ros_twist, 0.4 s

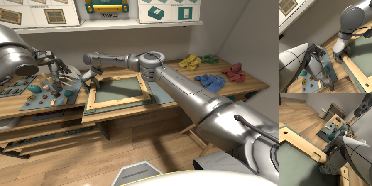R 689 199 36, -2 0 -100, -1 100 0, 51, tips 13 17 134, 25 84 136, 7 84 135, -12 84 132. L 614 279 200, 0 0 -100, -100 0 0, 104, tips 9 10 133, 25 -112 135, 6 -113 135, -11 -113 131. Base. Head -13 46. Camera 135 -16 501, 67 -16 -72, -23 -97 0

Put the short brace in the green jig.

right_twist: {linear: {x: 0.001, y: -0.013, z: 0.065}, angular: {x: 0.00, y: 0.00, z: -0.05}}
right_gripper: {position: 0.049}
right_thumb: {thumb_x: 0.000, thumb_y: 0.000, thumb_z: 0.000}
right_index: {index_x: 0.000, index_y: 0.000, index_z: 0.000}
right_middle: {middle_x: 0.000, middle_y: 0.000, middle_z: 0.000}
right_ring: {ring_x: 0.000, ring_y: 0.000, ring_z: 0.000}
left_twist: {linear: {x: 0.000, y: 0.000, z: 0.000}, angular: {x: 0.00, y: 0.00, z: 0.00}}
left_gripper: {position: 0.104}
left_thumb: {thumb_x: 0.000, thumb_y: 0.000, thumb_z: 0.000}
left_index: {index_x: 0.000, index_y: 0.000, index_z: 0.000}
left_middle: {middle_x: 0.000, middle_y: 0.000, middle_z: 0.000}
left_ring: {ring_x: 0.000, ring_y: 0.000, ring_z: 0.000}
cmd_vel: {linear: {x: 0.000, y: 0.000}, angular: {z: 0.000}}
head: {pan: 0.00, tilt: 0.00}
